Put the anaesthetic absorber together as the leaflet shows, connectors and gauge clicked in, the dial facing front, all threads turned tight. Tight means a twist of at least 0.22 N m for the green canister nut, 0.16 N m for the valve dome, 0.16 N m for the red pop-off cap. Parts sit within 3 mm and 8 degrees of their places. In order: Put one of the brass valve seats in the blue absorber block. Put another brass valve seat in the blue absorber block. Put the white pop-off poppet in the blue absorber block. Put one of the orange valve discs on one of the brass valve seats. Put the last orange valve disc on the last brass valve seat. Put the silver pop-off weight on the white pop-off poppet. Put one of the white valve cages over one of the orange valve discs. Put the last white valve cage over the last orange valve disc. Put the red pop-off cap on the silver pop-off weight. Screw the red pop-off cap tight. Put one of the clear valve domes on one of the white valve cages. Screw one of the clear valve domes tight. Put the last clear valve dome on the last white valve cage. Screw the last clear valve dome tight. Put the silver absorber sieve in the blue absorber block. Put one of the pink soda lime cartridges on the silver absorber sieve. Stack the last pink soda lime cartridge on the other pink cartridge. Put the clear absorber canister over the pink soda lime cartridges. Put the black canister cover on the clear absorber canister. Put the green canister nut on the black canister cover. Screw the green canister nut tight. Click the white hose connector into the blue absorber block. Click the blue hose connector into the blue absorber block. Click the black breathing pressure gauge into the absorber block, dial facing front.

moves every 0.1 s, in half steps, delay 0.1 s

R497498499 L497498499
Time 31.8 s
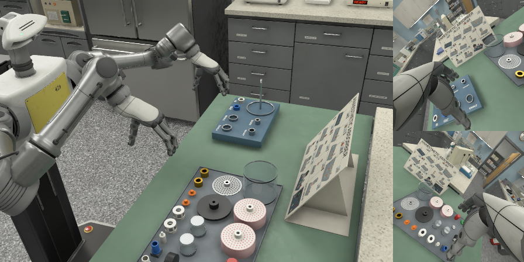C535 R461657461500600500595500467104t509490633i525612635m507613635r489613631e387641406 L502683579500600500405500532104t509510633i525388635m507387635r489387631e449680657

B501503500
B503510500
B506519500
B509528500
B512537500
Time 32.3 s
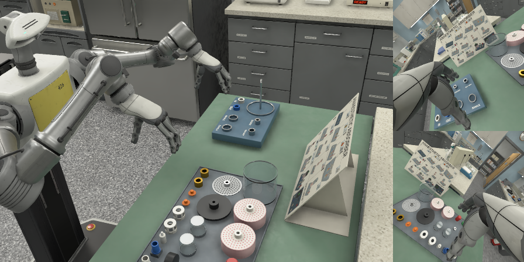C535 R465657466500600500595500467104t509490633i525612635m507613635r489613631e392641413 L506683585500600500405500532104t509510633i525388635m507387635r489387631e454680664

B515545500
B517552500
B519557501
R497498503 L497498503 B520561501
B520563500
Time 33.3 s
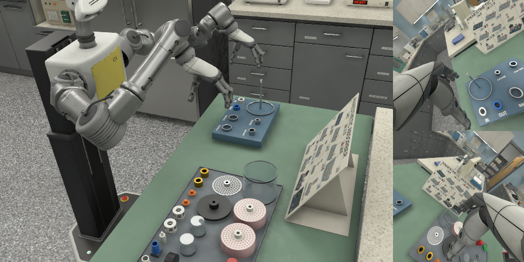C535 R506657521500600500595500468104t509490633i525612635m507613635r489613631e432641466 L546684639500600500405500532104t509510633i525388635m507387635r489387631e493680717

B515546500
B513539500
B510530500
B506520501
B503511501
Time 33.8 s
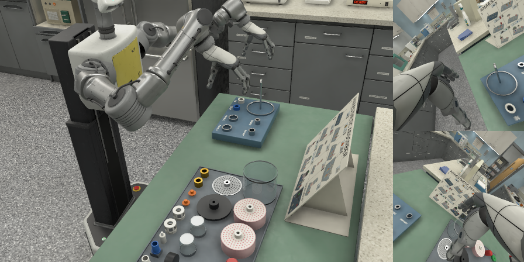C535 R518657537500600500595500468104t509490633i525612635m507613635r489613631e443641482 L559684656500600500405500532104t509510633i525388635m507387635r489387631e505680733

hold
hold
hold
hold
hold
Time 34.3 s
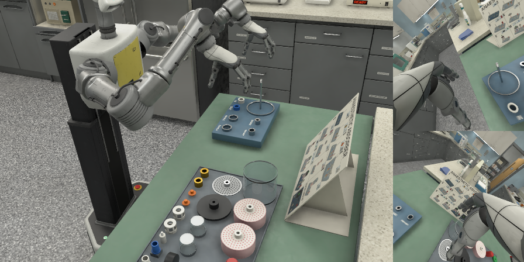C535 R518657537500600500595500468104t509490633i525612635m507613635r489613631e445641483 L559683656500600500405500532104t509510633i525388635m507387635r489387631e505680734

hold
hold
hold
Rm500499500
Ri497500500m499484499r500491501
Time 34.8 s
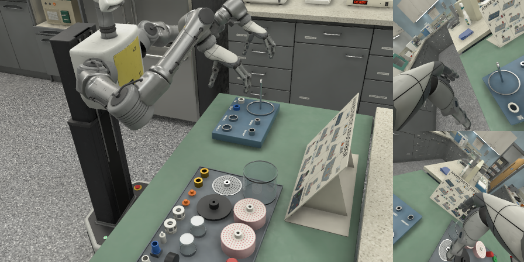C535 R518657538500600500595500468104t509490633i525612635m507613635r489613631e445641483 L559683656500600500405500532104t509510633i525388635m507387635r489387631e505680734

Ri494500500m498457486r499460495
Ri493500499m499441461r500434467
Ri494500499m501454449r500444446
Rm502478461r502472451
Rm501495482r501495474
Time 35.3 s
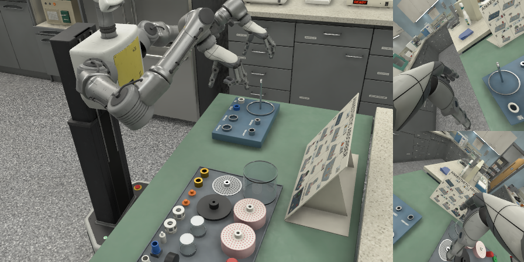C535 R518657538500600500595500468074t509490633i516612634m506548586r489543582e444641483 L559683656500600500405500532104t509510633i525388635m507387635r489387631e505680734

Rm501499495r501500490
Rm500500498r500500495
hold
R496500502
R497502508504500500500
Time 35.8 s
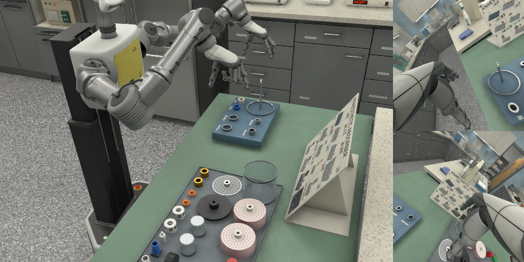C535 R518657538500600500595500468074t509490633i516612634m507547580r489543572e445641483 L559683656500600500405500532104t509510633i525388635m507387635r489387631e505680734

R496506517513498499500e499508498
R495510528522498499500e492512492
R489514540530498500500e492518492
R485514552539500501500e489522489
R483512562549502503500e486524488
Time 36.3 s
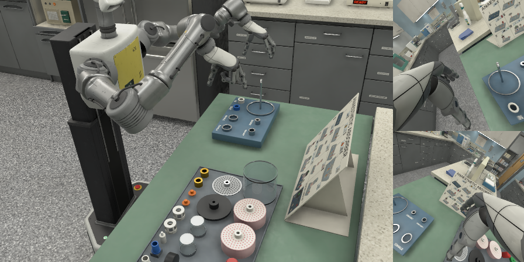C535 R517661548500597523595507470074t509490633i516612634m507547580r489543572e443644481 L559683656500600500405500532104t509510633i525388635m507387635r489387631e505680734

R477506573559502505500e483532486
R471498580569506510500e480538484
R467484580581510516500e472538481
R463468577588514523500e470542480
R464450570597520533500e468542481
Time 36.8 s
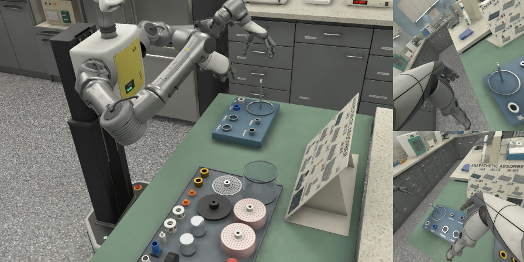C535 R509657572495562578590537477074t509490633i516612634m507547580r489543572e437652477 L559683656500600500405500532104t509510633i525388635m507387635r489387631e505680734

R471432554605524542500e465546484
R482414529612528552500e460546482 Le503500497
R496406500618532563500e453546481
R512406467623534574500e454546485
R526418434620534582500e447540483
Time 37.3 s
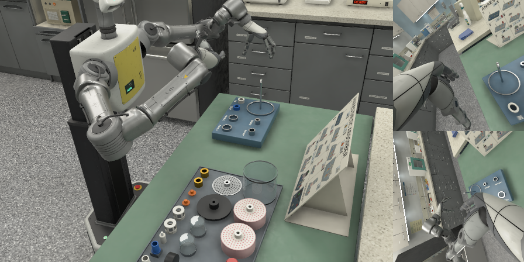C535 R508630577517464592555581521074t509490633i516612634m507547580r489543572e425661472 L559683656500600500405500532104t509510633i525388635m507387635r489387631e505680734

R538440410613532587500e451534486
R542466399607528587500e454526489
R542490395602524585500e452516490
R537514399594522582500e450510491
R532536406587520580500e453502492
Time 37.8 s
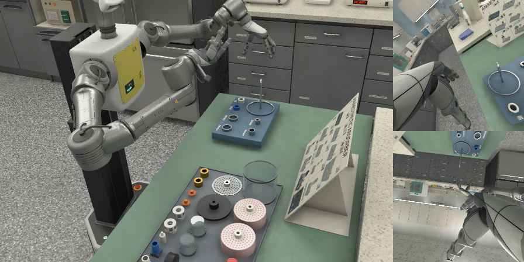C535 R521622548579444526508551586074t509490633i516612634m507547580r489543572e410664469 L559683656500600500405500532104t509510633i525388635m507387635r489387631e505680734

R524554414582520580500
R517574423578520582500
R507588434575522579500
R495600443571522579500e462490497
R483608455566522578500e464486496
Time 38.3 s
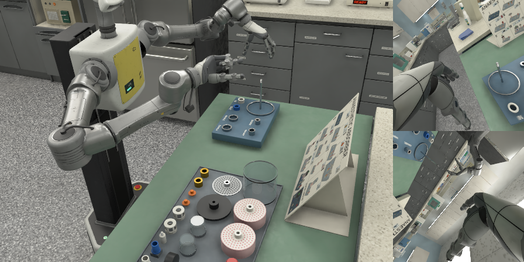C535 R526647526599512489513485598074t509490633i516612634m507547580r489543572e398661467 L559683656500600500405500532104t509510633i525388635m507387635r489387631e505680734

R470614465560524579500e467484499 Le503500497
R458614468555528577500e468482501
R450614469549532575500e470482500
R443610468542534573500e477486501
R436606467535534572500e478490501
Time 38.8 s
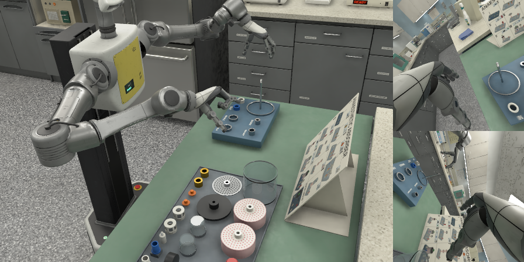C535 R513681517562578490558463573074t509490633i516612634m507547580r489543572e388657468 L559683656500600500405500532104t509510633i525388635m507387635r489387631e505679735

R431596466528534566500e484492503
R434580467519532559500e487496501
R441560473513526551500e496504500
R449544478509520542500e495506498
R457532481507516532500e500506500
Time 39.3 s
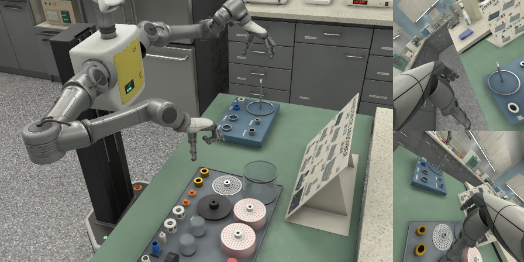C535 R494703509513599498588490547074t509490633i516612634m507547580r489543572e383655468 L559683656500600500405500532104t509510633i525388635m507387635r489387631e505679734

R467522488503512523500e500504500
R478512494502508514500e502506499
R488504498501504508500
R496500500499500503500
R498498501
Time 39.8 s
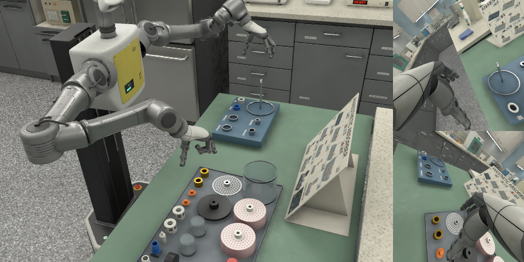C535 R489707507500600500591500541074t509490633i516612634m507547580r489543572e382655468 L559683656500600500405500532104t509510633i525388635m507387635r489387631e505679734

hold
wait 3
R496496502
hold
hold
hold
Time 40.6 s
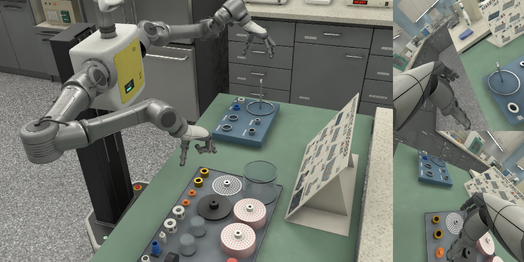C535 R489707507500600500591500541074t509490633i516612634m507547580r489543572e382655468 L559683656500600500405500532104t509510633i525388635m507387635r489387631e505679734

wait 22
R498510501t500504501i500493502 L490494528500496500500
R496524500t501507501i500489502 L482490555500490500500
R496540500t501510500i500487501 L476488576500488500500
R496552502t502511500i500488500 L473486585500486500500
R498552501t501510500i500490500 L472484592500484500500e441488556
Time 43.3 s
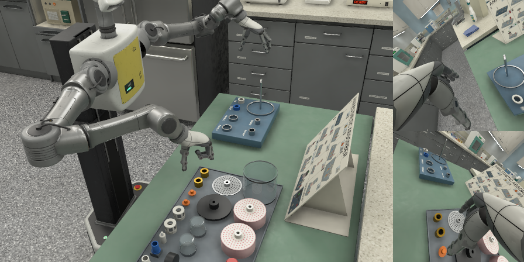C535 R488715507500600500591500541056t510500634i516598635m507547580r489543572e382660468 L554681671500600499403500524104t509510633i525388635m507387635r489387631e495677746

R498546501t501510500i500490500 L471486595501484502500e429470563
R498536501t502510500i500490500 L472486597501484502500e419456565
R498526501t502510500i500489500 L471482595502484499500
R498512501t502510500i500489500 L472484592502484499500
R498504501t501510500i500495500 L474488587501484502500
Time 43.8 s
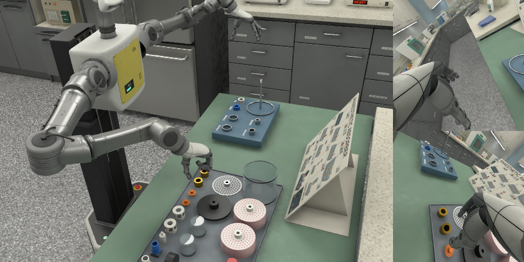C535 R488724507500600500591500541033t513516634i516581636m507547580r489543572e383666468 L547677697501600499400501509104t509510633i525388635m507387635r489387631e475672761

Rt501508500i500495500 L475488580501486502500e449500524
Rt500499500i500498500 L478488570503488501500e453492522
Rt500506499i501486498m500500499r500501498 L479490559503488501500e467500514
Rt500499500i500498500m500500501r500500499 L484492548503490501500e472500512
Rt501503500m500500501 L488494538503494501500e476492510
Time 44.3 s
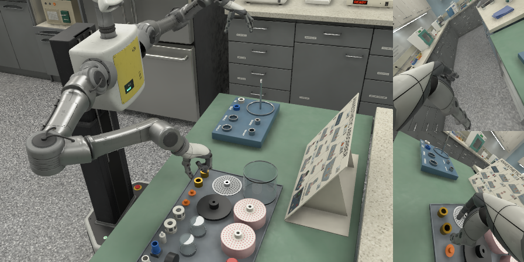C535 R488724507500600500591500541019t514523634i517571635m507547580r489544571e383666468 L542675715500600499400500497104t509510633i525388635m507387635r489387631e463674766

Rt500502501m500500501r500500501 L490494528501496502500e482490508
L494496516e491490504
hold
hold
hold
